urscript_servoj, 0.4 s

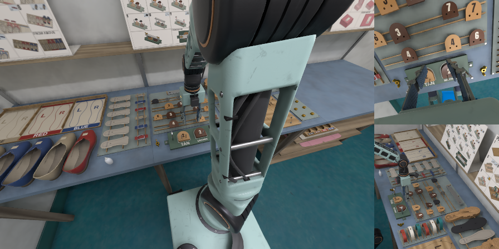R joints -31 10 -36 120 7 53 -9, 411 -12 77, -1 -1 -100, 1 -100 1, 61. Torso joints 206. Base. Camera -5 116 552, 62 -16 -77, -25 -97 0
servoj([-0.5464, 0.1774, -0.6234, 2.0899, 0.1221, 0.9171, -0.1553])
rq_move(141)
set_torso([0.206])
set_base([0.000, 0.000, 0.0000])

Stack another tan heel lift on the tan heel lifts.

servoj([-0.5174, 0.4177, -0.5605, 1.7958, 0.2581, 0.9998, -0.1694])
